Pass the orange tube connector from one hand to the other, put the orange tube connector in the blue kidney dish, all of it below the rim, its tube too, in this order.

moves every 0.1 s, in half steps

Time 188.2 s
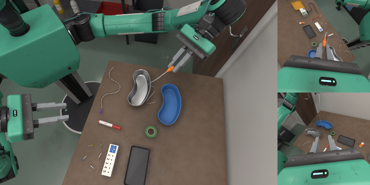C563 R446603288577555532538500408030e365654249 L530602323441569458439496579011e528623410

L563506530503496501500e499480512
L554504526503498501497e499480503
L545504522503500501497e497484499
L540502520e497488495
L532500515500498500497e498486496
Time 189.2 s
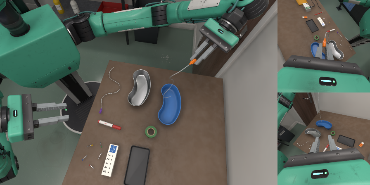C563 R446603288577555532538500408030e365654249 L548604332441569458437493577011e528615414

L496498500501500497497
L496498500501500497497
L496496500500500500497
L496496500500500500497
L496498500500500500500
L496498502500500500497
L496498502500500500497
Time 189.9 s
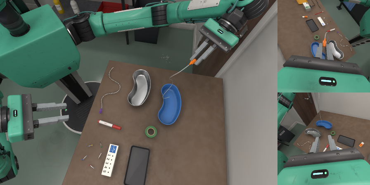C563 R446603288577555532538500408030e365654249 L548604332441569458437493577011e528615414

L496498500500500500497
L496498500500500500497
L498498501498500501497
L499498503498500501497
L501498502497500499497
L501498502496498500497
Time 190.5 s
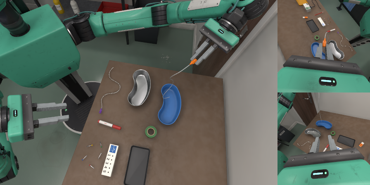C563 R446603288577555532538500408030e365654249 L549605332441568457437494577011e528616414

L504500503495498503497
L507502505493498504497
L509504509492498502500
L510508515492500502500
L510518524492500502500
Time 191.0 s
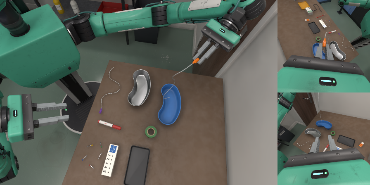C563 R446603288577555532538500408030e365654249 L552607334440564452436498577011e528618417

L510528533494498501500
L511536542496498500500
L511544546
L509552552
L507560553501500497500
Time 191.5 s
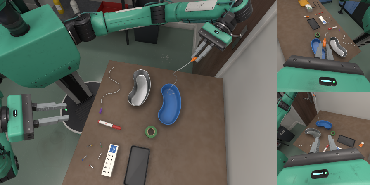C563 R446603288577555532538500408030e365654249 L556620347440562449435500576011e527625430

L505566545504498495500
L505572531506496495500
L504576512509494495497
L501578493512492496497
L499578471512490496497
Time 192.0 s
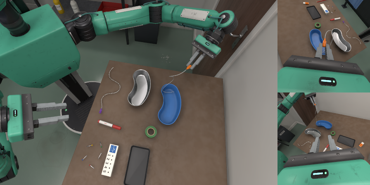C563 R446603288577555532538500408030e365654249 L558641350446568451431497572011e524631440

L499574455511486494497e503510489
L495572439509482495500e503510485
L488572430507478496500
L483572425502472495500
L482570426499468494500
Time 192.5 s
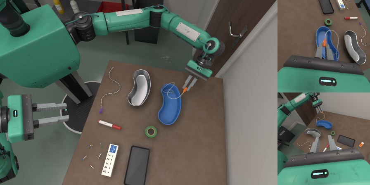C563 R446603288577555532538500408030e365654249 L556660334457573447419495559011e525635438

L479568434496468493500
L477566442495466491500
L475564457496466488500
L474560471499468489500
L476554483502470490500
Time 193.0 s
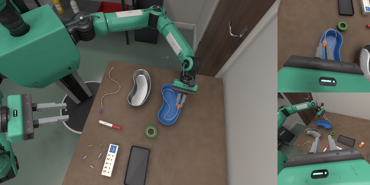C563 R446603288577555532538500408030e365654249 L550680320484575436405504530011e524638441

L478552493507474492500
L479550499512478494500
L482544505516482496500
L487536509518488500500
L490530512519492501500e506498481
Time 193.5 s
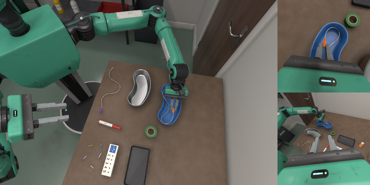C563 R446603288577555532538500408030e365654249 L546693321497583445401505514011e524639441

L495522512517494502500
L494516510515496503500
L493512508513498502500
L497508506510498502500
L497504504505498502500
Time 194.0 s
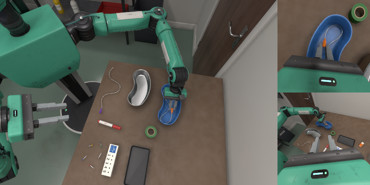C563 R446603288577555532538500408030e365654249 L545697323496589455401501511011e525639438

L496500502
L496498502
hold
hold
L498504501
L498512501500500500513
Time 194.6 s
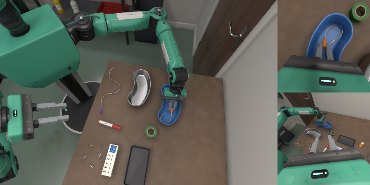C563 R446603288577555532538500408030e365654249 L545699323496589455401501511011e525639438

hold
hold
hold
hold
hold
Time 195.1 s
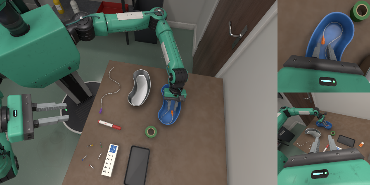C563 R446603288577555532538500408030e365654249 L545700323496589455401501511024e525640438

hold
L498490501
L497480504
L497466506
L497452508
